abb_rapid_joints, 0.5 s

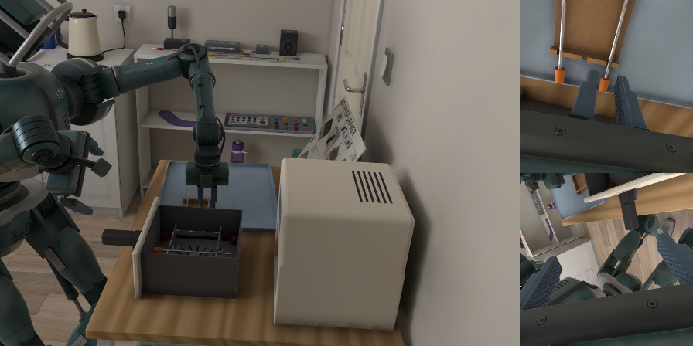R joints 92 59 -67 100 -46 87 -149, 409 -171 1079, -14 70 -70, 27 -65 -71, 110. L joints 110 46 -124 107 98 -68 -6, 444 220 840, 1 0 -100, 88 48 1, 20. Torso joints 313. Base. Camera 1090 -911 1587, -36 82 -44, 90 43 5
T_ROB_R: MoveAbsJ [91.8,59.4,-67.0,100.4,-46.5,87.1,-149.2], vmax, fine, tool0;
T_ROB_R: g_MoveTo 110.0;
T_ROB_L: MoveAbsJ [110.5,45.7,-124.0,107.1,98.4,-67.6,-6.1], vmax, fine, tool0;
T_ROB_L: g_MoveTo 20.4;
Set_torso [312.7];
Set_base [0.0,0.0,0.0];

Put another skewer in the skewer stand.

T_ROB_L: MoveAbsJ [104.6,40.5,-123.7,102.2,96.6,-64.3,-4.6], vmax, fine, tool0;
